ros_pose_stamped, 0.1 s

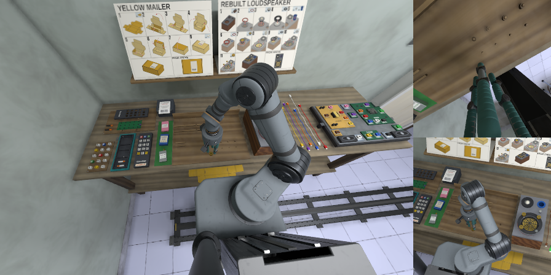R 369 96 887, -1 -2 -100, 18 -98 2, 33. Base. Camera 9 162 1614, 52 -5 -85, -10 -100 0
pose: {position: {x: 0.3685, y: 0.0959, z: 0.8871}, orientation: {x: 0.996, y: 0.090, z: -0.005, w: 0.008}}
gripper: {position: 0.0326}
base: {forward: 0.0000, left: 0.0000, turn_left: 0.000}

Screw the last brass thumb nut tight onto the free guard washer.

pose: {position: {x: 0.3694, y: 0.0962, z: 0.8841}, orientation: {x: 0.996, y: 0.092, z: -0.004, w: 0.004}}
base: {forward: 0.0000, left: -0.0002, turn_left: 0.000}
